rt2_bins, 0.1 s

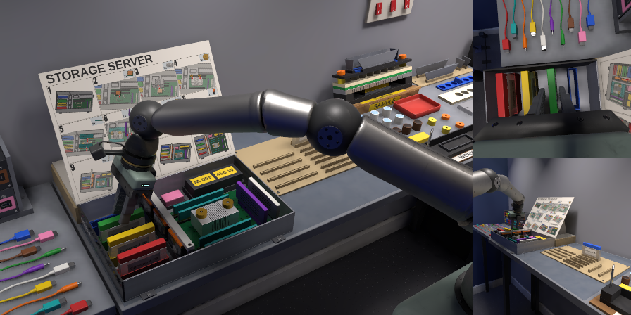R 600 523 78, -1 34 -94, 100 0 -1, 28. Camera -227 790 825, 68 -46 -57, -53 -85 4

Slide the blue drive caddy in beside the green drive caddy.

0 130 120 139 129 128 128 191
